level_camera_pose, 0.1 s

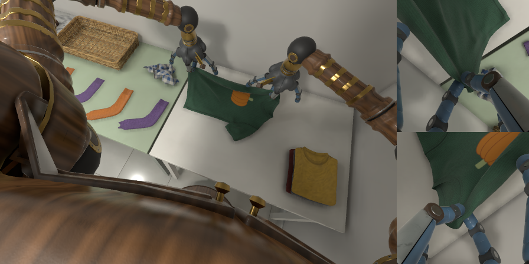R 344 715 521, 6 99 15, 37 -16 92, 0, tips 0 -9 179, 116 0 177, 1 11 178, -115 0 177. L -25 714 672, 6 99 16, -30 17 -94, 0, tips 0 9 179, 115 0 177, 0 -10 179, -116 0 177. Base. Camera 916, 0 91 41, 100 0 0
R586679380506599515537484592000t500500500i500500500m500500500r500500500 L494679418506599516470517406000t500500500i500500500m500500500r500500500 B500500500

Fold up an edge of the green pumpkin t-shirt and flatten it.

R587671382508598519536479591000t500524483m499466474r499500500 L495671419508598520469521407000t500475482m500535473
